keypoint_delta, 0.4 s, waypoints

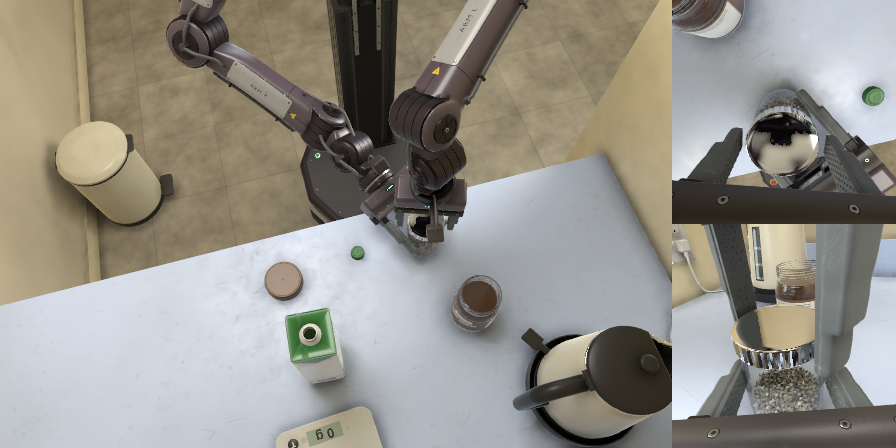R 97 950 399, 64 26 -72, -75 0 -66, 67. L 93 899 403, 0 100 0, -99 0 11, 77. Camera 1001, -7 91 41, 100 7 0

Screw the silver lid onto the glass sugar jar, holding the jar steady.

R501499501496501495506500505 L501500500
